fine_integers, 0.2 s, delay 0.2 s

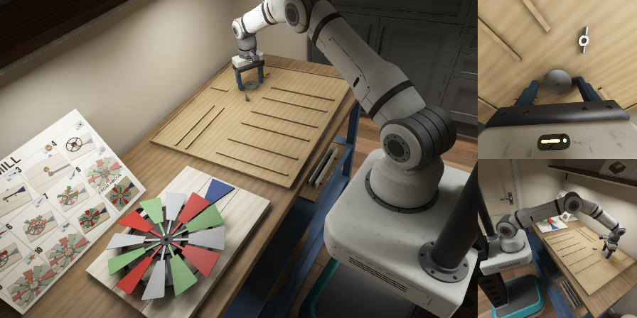R 716 -255 26, 1 1 -100, 46 89 1, 78. Base. Camera -30 615 744, 51 -50 -70, -78 -61 -13
71640,-25534,2583,7494,30438,139,7824,0,0,0

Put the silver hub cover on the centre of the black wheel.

71632,-25523,2580,7490,30432,138,3977,-2,0,1
